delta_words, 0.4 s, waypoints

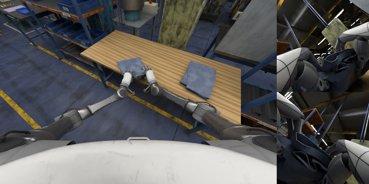R 46 605 601, -34 50 79, -13 -86 49, 48, tips 13 14 134, 25 80 136, 6 77 136, -11 79 132. L -48 603 564, 23 57 79, -15 82 -55, 9, tips 15 -31 135, 25 -55 136, 7 -56 137, -11 -52 132. Base. Head 0 57. Camera 693, 0 84 54, 100 0 0

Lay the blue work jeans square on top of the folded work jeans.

R right 1 down 4 near 2 tipnear 1 ccw 1 tipright 1 close 17t501508500i500490500m500490500r500490500 L right 0 close 9t502481495i499508497m499506497r500501500 B500500500 E500500
